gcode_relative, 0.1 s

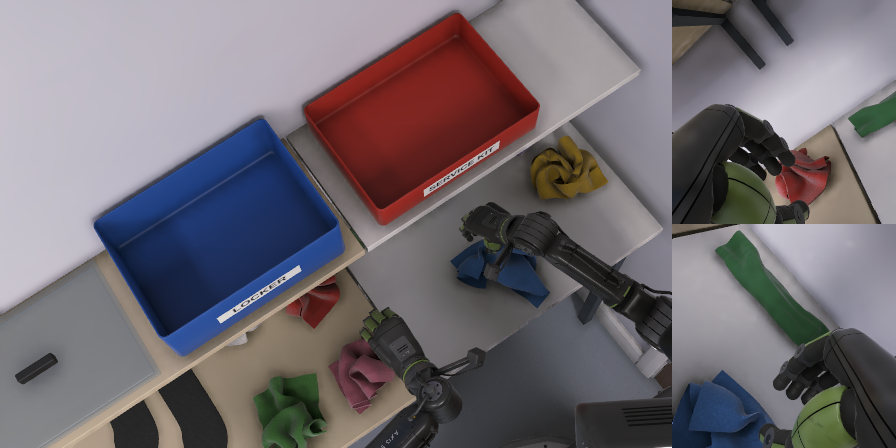R 560 -160 76, 1 0 -100, 97 24 1, 31, tips 15 24 124, 21 70 125, 4 69 125, -12 70 121, -28 72 109. L 491 111 172, 47 0 -88, -88 1 -47, 31, tips 15 -23 124, 21 -70 125, 4 -70 125, -13 -71 122, -28 -72 109. Base. Camera 51 321 1932, 36 -13 -92, -55 -83 -10

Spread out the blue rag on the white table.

T1 G91 G1 X-3.0 Y-7.0 Z9.3 A-0.1 B-1.0 C-0.5 S30.9
T2 G91 G1 X0.0 Y0.0 Z0.0 A0.0 B0.0 C0.0 S31.4
